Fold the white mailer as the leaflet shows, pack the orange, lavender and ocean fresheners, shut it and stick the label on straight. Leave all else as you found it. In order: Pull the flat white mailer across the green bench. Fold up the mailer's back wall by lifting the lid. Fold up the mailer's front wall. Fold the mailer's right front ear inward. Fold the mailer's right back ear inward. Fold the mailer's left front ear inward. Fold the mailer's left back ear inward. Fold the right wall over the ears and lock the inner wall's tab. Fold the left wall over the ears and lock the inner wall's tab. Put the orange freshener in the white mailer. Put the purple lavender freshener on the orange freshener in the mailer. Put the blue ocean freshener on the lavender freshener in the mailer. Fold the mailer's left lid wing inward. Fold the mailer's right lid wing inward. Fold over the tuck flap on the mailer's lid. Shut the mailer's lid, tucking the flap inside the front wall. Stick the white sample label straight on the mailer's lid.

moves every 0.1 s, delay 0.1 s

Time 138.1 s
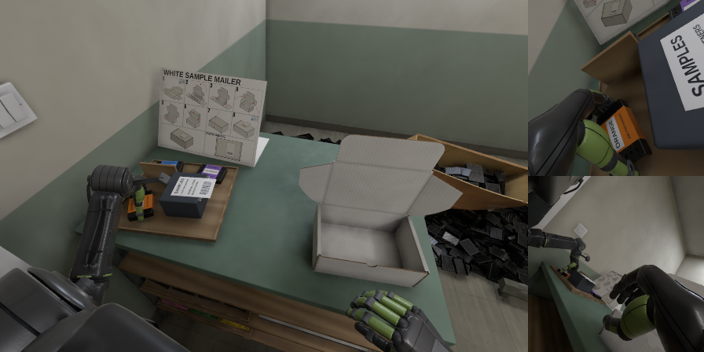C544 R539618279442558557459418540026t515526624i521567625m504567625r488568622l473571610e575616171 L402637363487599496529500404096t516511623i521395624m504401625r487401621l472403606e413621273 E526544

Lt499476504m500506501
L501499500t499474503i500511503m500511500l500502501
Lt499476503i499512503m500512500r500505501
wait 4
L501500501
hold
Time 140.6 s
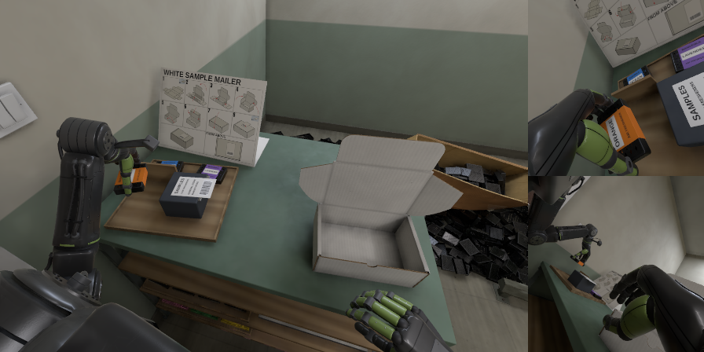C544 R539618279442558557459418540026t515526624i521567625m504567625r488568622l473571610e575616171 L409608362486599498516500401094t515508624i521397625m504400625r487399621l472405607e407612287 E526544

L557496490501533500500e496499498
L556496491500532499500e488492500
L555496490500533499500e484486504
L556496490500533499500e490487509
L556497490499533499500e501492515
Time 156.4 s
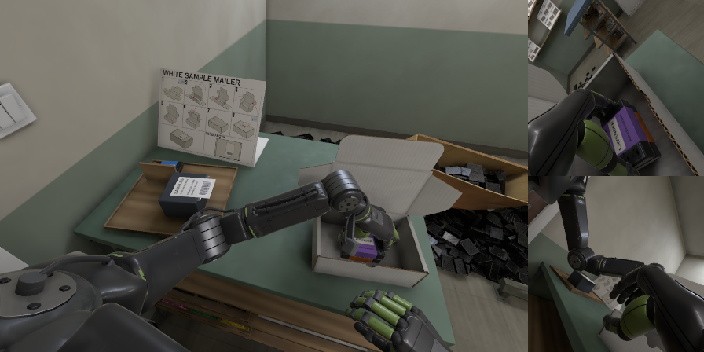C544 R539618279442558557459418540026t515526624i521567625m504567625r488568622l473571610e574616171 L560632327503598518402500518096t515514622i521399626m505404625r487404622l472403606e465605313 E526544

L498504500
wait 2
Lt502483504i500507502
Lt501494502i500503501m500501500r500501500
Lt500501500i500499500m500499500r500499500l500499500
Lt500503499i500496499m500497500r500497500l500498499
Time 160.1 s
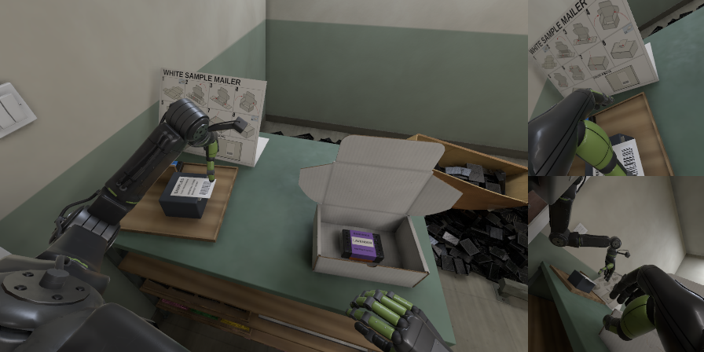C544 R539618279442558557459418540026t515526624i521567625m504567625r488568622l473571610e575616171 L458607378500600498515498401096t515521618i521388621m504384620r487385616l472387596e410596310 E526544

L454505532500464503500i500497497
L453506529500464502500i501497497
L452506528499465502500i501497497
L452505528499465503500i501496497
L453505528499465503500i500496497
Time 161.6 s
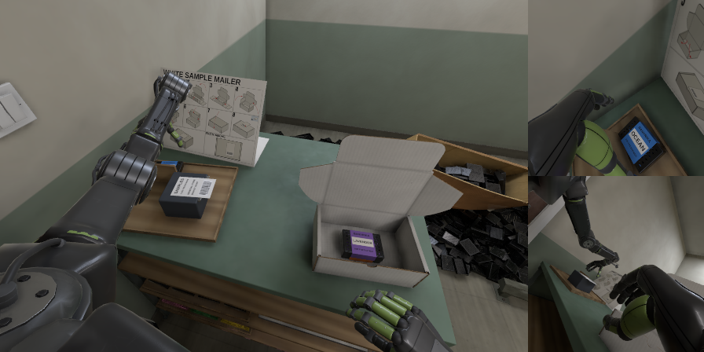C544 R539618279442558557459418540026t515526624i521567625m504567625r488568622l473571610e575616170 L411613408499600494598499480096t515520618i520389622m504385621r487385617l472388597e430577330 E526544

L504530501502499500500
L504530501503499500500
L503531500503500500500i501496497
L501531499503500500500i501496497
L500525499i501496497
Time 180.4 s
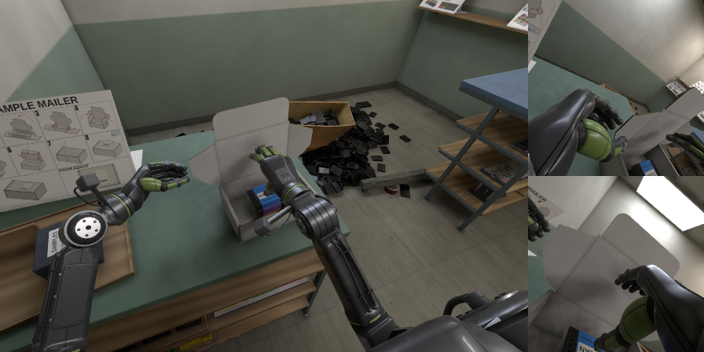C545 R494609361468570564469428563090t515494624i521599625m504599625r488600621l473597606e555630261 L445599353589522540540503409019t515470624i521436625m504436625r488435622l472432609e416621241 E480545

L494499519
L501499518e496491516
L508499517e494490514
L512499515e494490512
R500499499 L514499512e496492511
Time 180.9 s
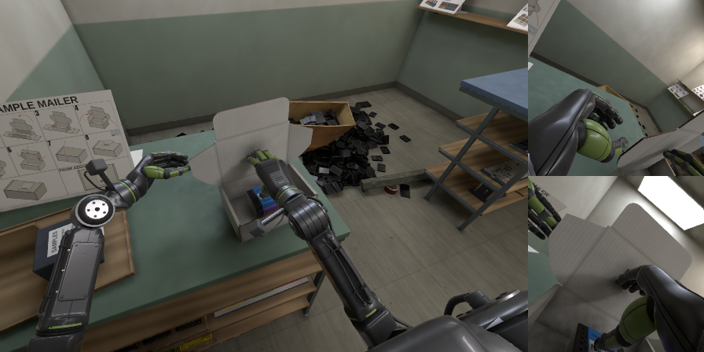C545 R492614363468570564469428563090t515494624i521599625m504599625r488600621l473597606e557629263 L444599364589521541541502409021t515471624i521435625m504435625r488435622l472432609e413616250 E480545

L509500506e498495506
L503499501e499498502
hold
hold
hold
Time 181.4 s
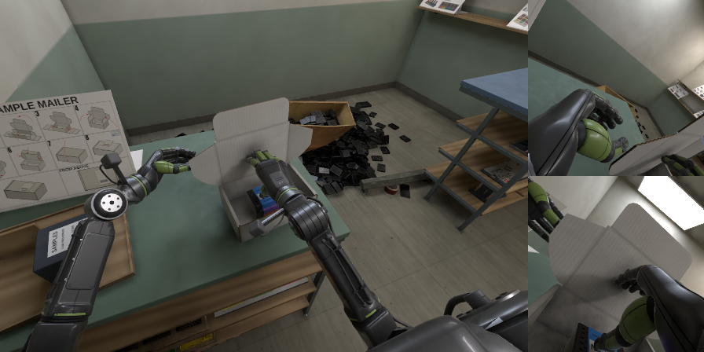C545 R492614363468570564469428563090t515494624i521599625m504599625r488600621l473597606e557629262 L448600367589521541541502409021t515471624i521435625m504435625r488435622l472432609e412614252 E480545

hold
R500500499
R500502499
R500504499
R501505499
R501505499
R500506500
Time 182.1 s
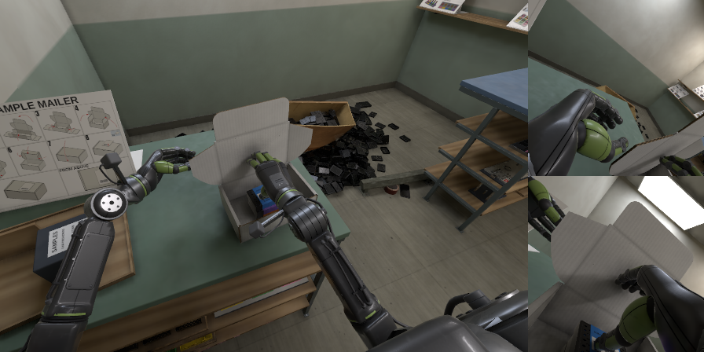C545 R492615363468570564469428562089t515495624i521599625m504599625r488600621l473597606e557629262 L447600367589521541541502409021t515471624i521435625m504435625r488435622l472432609e412614252 E480545

R500506501
R500506501t499496499
Rt499493499
hold
Rt499490498
Rt499489497
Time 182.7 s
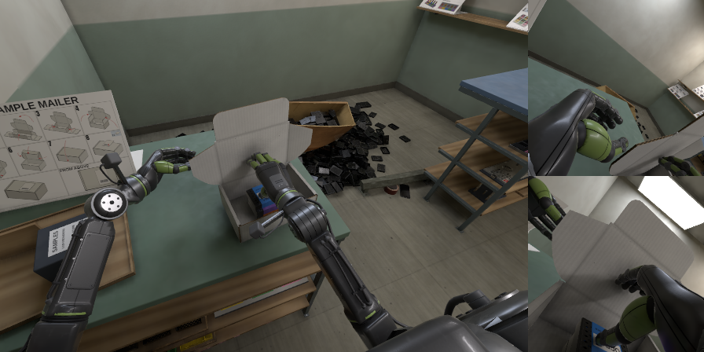C545 R492616363468570564469428563083t515501626i521599625m504599625r488600621l473597606e557629262 L447600368589521541541502409021t515471624i521435625m504435625r488435622l472432609e412614253 E480545

Rt499487497
Rt499487497 L502499498500503501500t500506500i500494500m500495500r500494500l500494500
R501506499t499486497 L504499495499508501500
Rt499485496 L505498494499511502500
Rt500484496 L505498493500513502500l500499500
Rt500483495 L506499493500510501500t500510500i500493500m500492500r500493500l500493500
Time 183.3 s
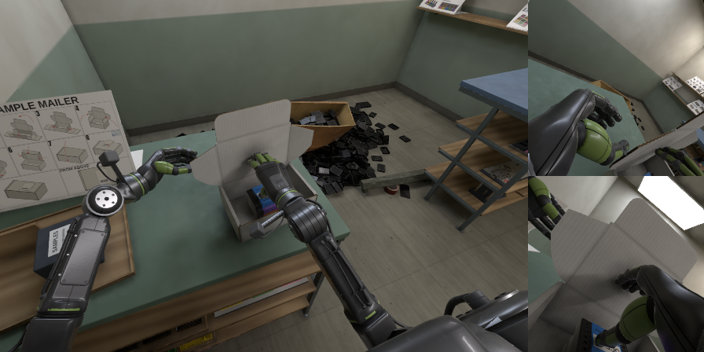C545 R492616363468569564469428562084t515500626i521599625m504599625r488600621l473597606e557629262 L449600366592523532532502405031t515476624i521430625m504430625r488429622l472427609e410612254 E480545

Rt500482495 L506498493t500512500i500493500r500493500
Rt500482495 L507499493t500512500
Rt500481495i499501500 L507499494t500510500
Rt500481495 L507499494t500509500
Rt500481494 L508499494
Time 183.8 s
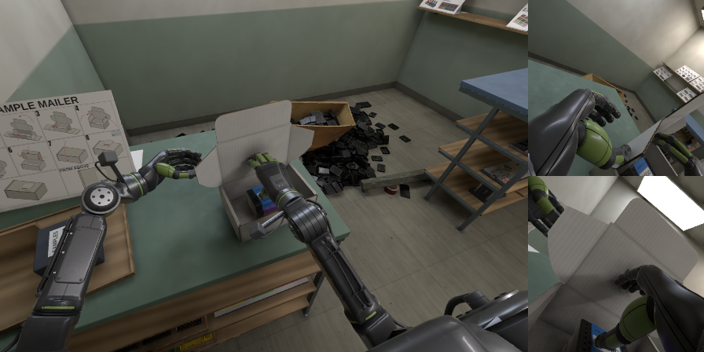C545 R492616363468569565470428562085t515498625i521597626m504599625r488600621l472598606e557629262 L452600362594524524524502403046t515483624i521423625m504422625r488422622l472420609e409612254 E480545

Rt500481494i500503499 L510499495500502500500t501513500i500495500m500496500r500495500l500495500
Rt500481494i500504499m501500501 L513498497500504500500
R501507501t500480494 L515498498499505500500t501511500
Ri500505499 L516498498499506501500i500499500
Rm500501500 L519496499500504501500t501504500
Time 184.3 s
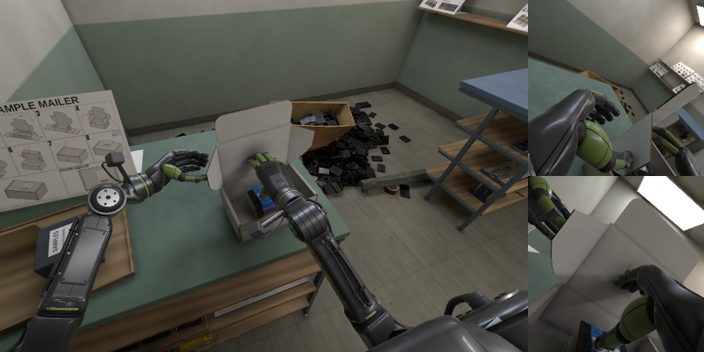C545 R492615364468569565469428562087t515496625i521597626m504599626r488600621l472598606e557629262 L457599360595524519519502402060t515493624i521418625m504418625r487417622l472415609e411612255 E480545

Ri500505499 L524493501501499500500t501501500e505500504
R501508499 L524492502500496499500t500495500i500505500m500504500r500504500l500504500e503501502
R501507499t500481493 L518494502500494499500t500494500e504502500
Ri500502499 L512495502500492499500t501493500r500504500e505503498
Ri500500499 L509495503500492499500t501493500i500500499l500501500e504503498
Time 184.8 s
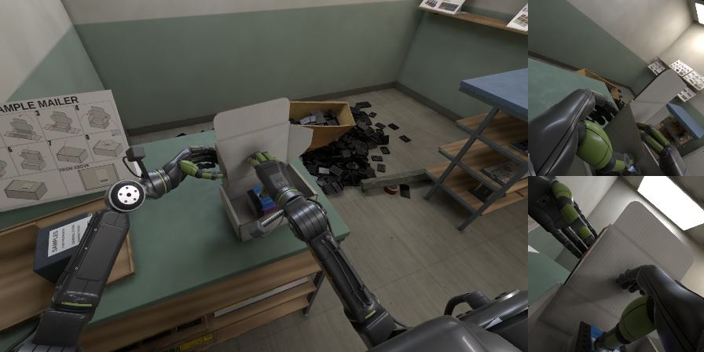C545 R492615364468569565470428562091t515495625i521601625m504600626r488600621l472598606e557629262 L468597361595524520520502402057t514493624i521421625m504421625r488420622l473419609e413612257 E480545

Rt500484494i500499500 L509495503500494499500t501487500i500499500m500505500r500505500l500504500e503501501
Rt501486495i500498501 L507495504500495499500t501487500i500499500r500505500e502499503
R501507499t503487496i500498501 L506495505500496500500t502495500i500503500m500502499l500505500e501497505
Rt502489496 L507495505500497500500t502497500i500504500r500502500e502497506
Rt502489496 L506496505t502495499i500507499m500504499r500502500l500503500e501497505
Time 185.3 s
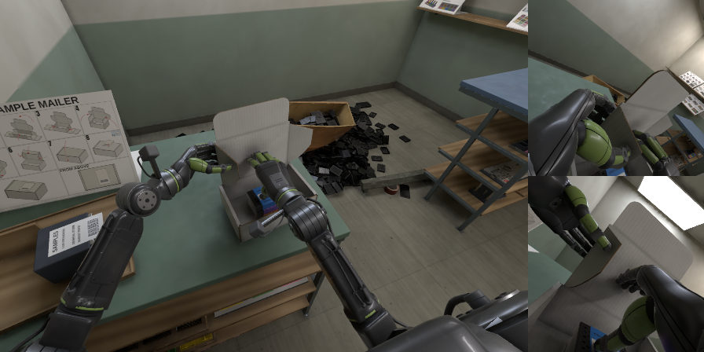C545 R492615364468569564469428562091t515493624i521600625m504600626r488600621l472598606e557629262 L471595363592523530531501405045t513483624i521421625m504424625r488426622l473423609e414612257 E480545

L504498504499498500500i500505500m500503500r500504500l500504500e500497504
L502498503499498500500t502494500i500504500m500503500r500504500e498497503
Rt500489497 L502498502500498500500i500503500m500502500r500504500l500503500e498497502
Rt502488497 L501498502t501495500i500503500m500503500l500503500e499498502
R500506499t499489496 L501498502500499500500t501494499i500504500m500503500r500503500l500503500e502500502
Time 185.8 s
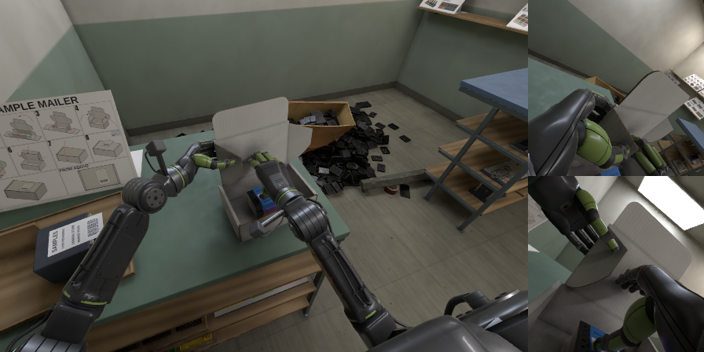C545 R492615363468570564469428562090t515494623i521599625m504600626r488600621l472598606e557629262 L473594366591523534534501406037t514480624i521427625m504428625r487430622l473428609e413610259 E480545

Rt502489496 L502498502500498499500t501494499m500503500l500503500e505502501
Rt501488496 L501499502501496499500t501493499i500504500m500503500
L501499501501495500500t501492499i500504499m500503500r500502499l500502500
Rt499489497 L501499501500495500500t501492499i500505499m500503500r500502499l500502500
Rt501489497 L500499501500497499500t501491498i500505499m500504499l500503500
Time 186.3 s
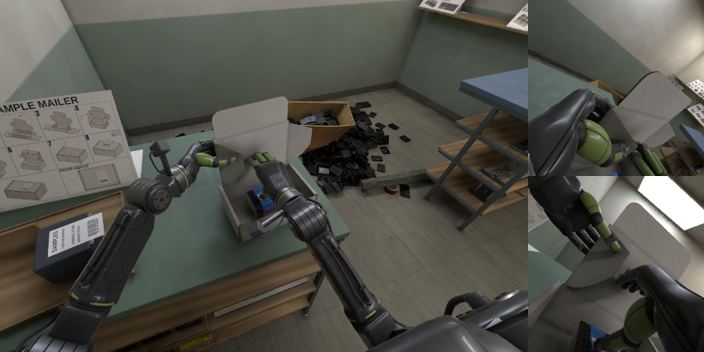C545 R492615363468570564469428562090t515494623i521599625m504600626r488600621l472598606e557629262 L474593367590522539539501408029t514476624i521431625m504432625r487433622l473432609e416612259 E480545

Lt501491498i500506499m500504499
Rt497489496 L500499500500499500500t501491498i500506499m500504499l500502500
Rt502488497 Lt500491498i500506499m500504499l500502500
R500506499t501488497 Lt500491498i500506499m500504499r500501500l500502500
Rt500488497 Lt500491498i500506499m500505499l500502500
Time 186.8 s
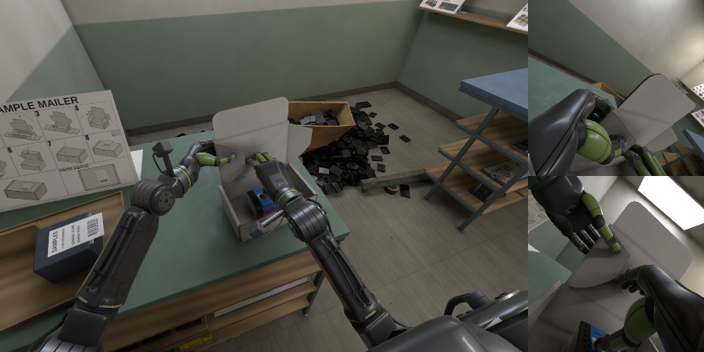C545 R492615363468570564469428562090t515495623i521599625m504600626r488600621l472598606e557629262 L474593368588521542542501409017t515468622i521436624m504436624r487434621l473436609e419613258 E480545

Rt502488496 Lt501491498i500507498m500505499l500502500
Rt501488496 Lt501491498i500507498m500505499r500501500l500503500
Rt502488496 Lt501490497i500508498m501505499l500503500
Rt499488497 Lt500490497i499507498m501505499r500501500l500503500
Rt502488497 Lt500490497i499507498m500505499r500502500
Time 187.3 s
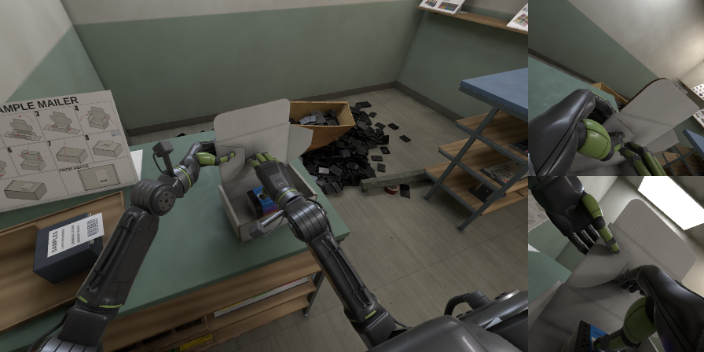C545 R492615363468570564469428562090t516494623i521599625m504600626r488600621l472598606e557629262 L474593368588522542542501409005t515462622i521442623m504441623r488436621l473439609e419613258 E480545

Rt501488497 L499501498t501488496i499508498m500506499l500502500
Rt502488496 L499505499t501487495i500510497m500507498l500502500
Rt501488496 L499507499t501485494i500511496m500508497r500502500l500503500
L499509499t501483493i500511496m500508497
Rt500488497 L500511499t500481493i499512496r500502499
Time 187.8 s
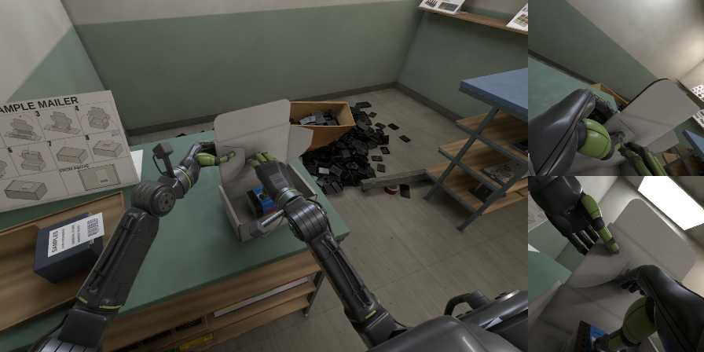C545 R492615364468570564469428562090t516495623i521599625m504600626r488600621l472598606e557629262 L473594368588521542542502409003t515462622i521443624m504443624r488438621l473443609e418613258 E480545

L500512499t500480492m501509497r500502499l500502499
R500507500t502488497 L500512499t499479491i498513495m501510496
Rt501488496 L500513500t499477490i499515494m501511495
Rt502488496 L500514500t499476489i499516494
Rt502488496 L500514500
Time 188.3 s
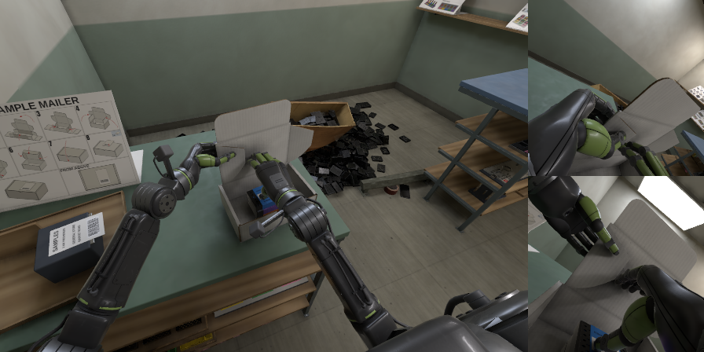C545 R492615364468569565469428562090t516495624i521599625m504600626r488600621l472598606e557629263 L473594368589520542542503409003t517461623i521444624m505444625r488441620l474444609e418614258 E480545

Rt501488496 L500514500t498474488i498516493m500511495r500501500
L500515500
Lt502472486m500510496
R500508500t499488497
Rt497489497
Rt502488497
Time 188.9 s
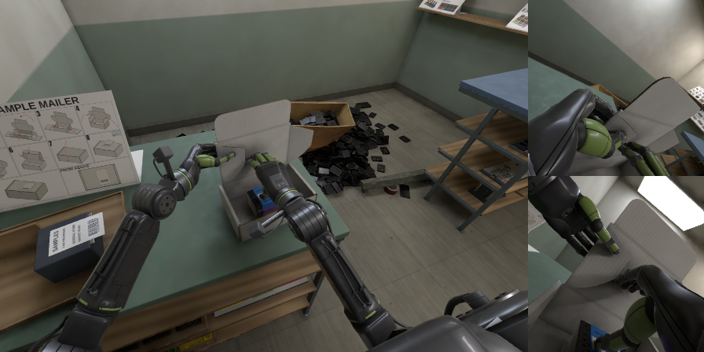C545 R492616364468569565469428562089t515495623i521599625m504600626r488600621l472598606e557629263 L473595368589519542542503410002t518461623i520444625m505443625r488441620l474444609e418614258 E480545

R500500501500500500500t502487496
R500499502t500487496
R500498501500500500500t501498499i500497500m500497500r500496500l500496502e504499504 L500515500
R510494493t499515502i500488500m500489500r500487500l500489503e515498499 L501515500
R524487484499500500500t499517503m500489500r500487500l500489503e526496491
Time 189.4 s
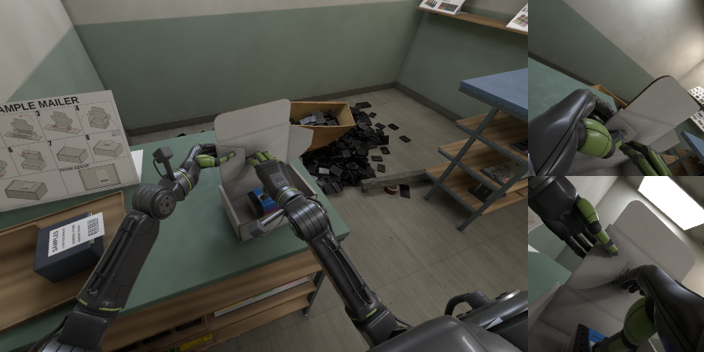C545 R492614363468570564469428563093t516490622i521597626m504598626r488598621l472596607e558629263 L473595368589519542542503410002t520461623i520443625m505443625r488441620l474444609e418614258 E480545

R532481484495499501500t499516502i500489500m500489500r500488500l500489501e538490500
R534478492490497502500t500513501i500489500m500488500r500488500l500487500e546483517 L501515499
R534476502486495502500t500512500i500489500m500488500r500488500l500488500e547476532
R532474510485494502500t500510500i500488500m500488500r500488500l500487500 L501515500
R531474514484494502500t500510500i500488500m500487500r500488500l500494500
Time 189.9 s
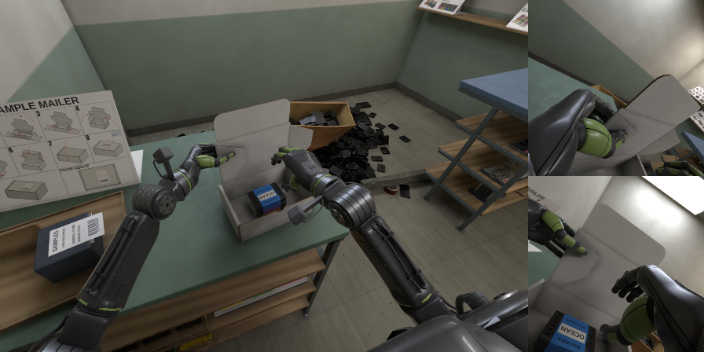C545 R509603359463578551468438572049t515514625i521578626m504578626r488576621l473575609e578622269 L473595368589519542543503410002t520460623i520443625m505443625r488441620l474444609e418614258 E480545

R531474516484495502500t500510500i500489500m500489500r500495500l500495500
R530475519484495503500t500510500i500494500m500494500r500495500 L501516499
R528477523484495503500t500503499i500497499m500498499
R526480528484495502500t501511497i500493498m500495498
R523482532485495502500t500502500i500498500m500499500
